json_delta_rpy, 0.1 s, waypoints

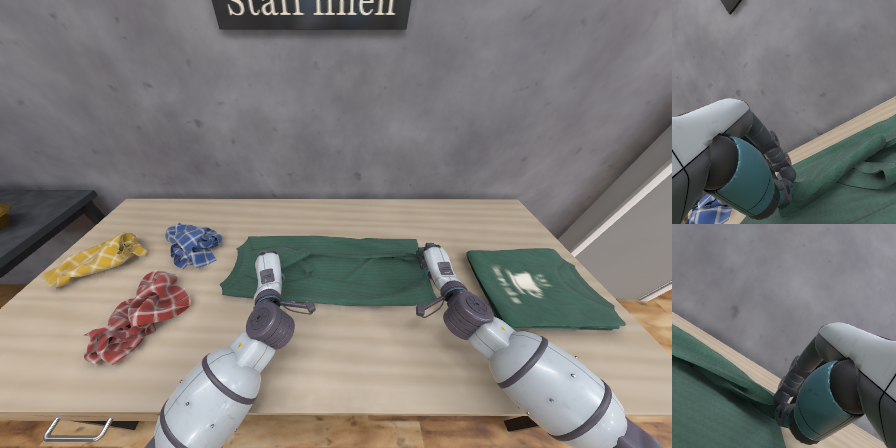R 674 -292 840, 67 0 -74, 74 0 67, 0, tips 20 54 150, 29 69 154, 6 69 154. L 641 207 849, 64 23 -74, -69 -25 -68, 0, tips 21 -54 151, 30 -69 154, 6 -69 153. Base. Head 0 43. Camera 197 0 1452, 73 0 -68, 0 -100 0

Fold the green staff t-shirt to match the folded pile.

{"right": {"position": {"x": -4.7, "y": 0.0, "z": 9.4}, "rotation": {"roll": 0.0, "pitch": 0.4, "yaw": 0.0}, "grip": 0.23, "thumb": {"thumb_x": 2.0, "thumb_y": -22.0, "thumb_z": 3.0}, "index": {"index_x": 2.0, "index_y": 14.0, "index_z": 0.0}, "middle": {"middle_x": 0.0, "middle_y": 15.0, "middle_z": 1.0}}, "left": {"position": {"x": -5.7, "y": -1.3, "z": 10.3}, "rotation": {"roll": -0.2, "pitch": 0.4, "yaw": 0.0}, "grip": 0.22, "thumb": {"thumb_x": 0.0, "thumb_y": 20.0, "thumb_z": 2.0}, "index": {"index_x": 0.0, "index_y": -13.0, "index_z": 1.0}, "middle": {"middle_x": 0.0, "middle_y": -13.0, "middle_z": 1.0}}, "base": {"forward": -0.9, "left": -0.1, "turn_left": 0.0}, "head": {"pan": 0.0, "tilt": -0.9}}
